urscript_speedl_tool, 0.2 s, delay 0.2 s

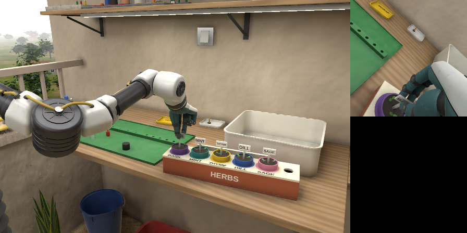R 12 348 869, 1 100 7, 38 -6 92, 0, tips 15 39 124, 24 54 126, 6 54 125, -10 43 56, -22 42 51. Base. Camera 479, 0 31 95, 100 1 0

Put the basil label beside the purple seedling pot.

speedl(in_tool([0.000, 0.000, 0.000, 0.00, 0.00, 0.00]), a=5)
rq_move(255)
set_thumb([0.000, 0.000, 0.000])
set_index([0.000, 0.000, 0.000])
set_middle([0.000, 0.000, 0.000])
set_ring([0.000, 0.000, 0.000])
set_little([0.000, 0.000, 0.000])
set_base([0.000, 0.000, 0.00])
